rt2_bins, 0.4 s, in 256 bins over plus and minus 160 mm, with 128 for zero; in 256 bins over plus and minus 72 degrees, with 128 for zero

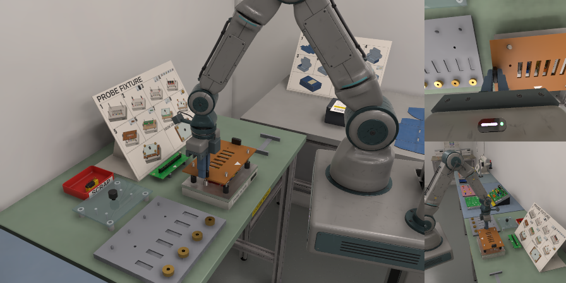R 471 26 110, 0 1 -100, -23 -97 -1, 9. Base. Camera 204 920 725, 23 -84 -48, -96 -26 0

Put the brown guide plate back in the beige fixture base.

0 128 128 110 128 128 128 255 128 128 128
